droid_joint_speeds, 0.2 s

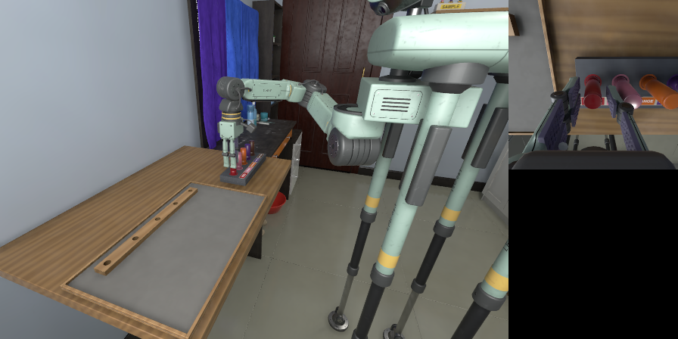R joints 71 103 -75 123 -71 95 -123, 607 -45 82, 0 0 -100, -5 -100 0, 38. Torso joints 555. Base. Camera 313 681 419, 25 -87 -43, -96 -29 1

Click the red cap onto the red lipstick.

[-0.01, 0.08, 0.14, -0.08, 0.14, 0.10, -0.02, 0.69, 0.000, 0.000, 0.000, 0.00]
